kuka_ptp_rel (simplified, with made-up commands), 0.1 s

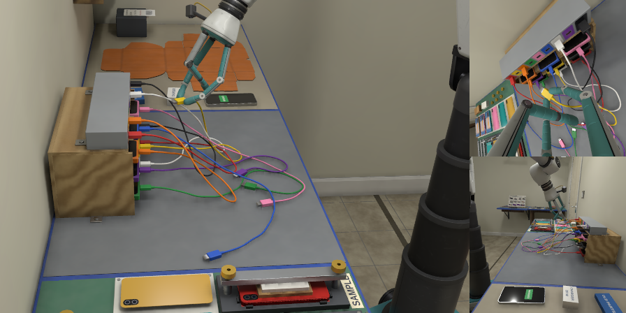R joints 86 75 -100 112 -118 49 39, 569 -315 1051, 57 9 -82, -81 -12 -57, 39, tips 0 53 154, 12 2 199, -12 3 199. Torso joints 518. Base. Camera 1068 763 1596, -44 -74 -50, -87 48 5

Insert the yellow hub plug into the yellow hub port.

PTP_REL {A1 -0.11, A2 -0.84, A3 0.12, A4 -0.76, A5 0.92, A6 -0.18, A7 -1.39}
GRIP(23.9)
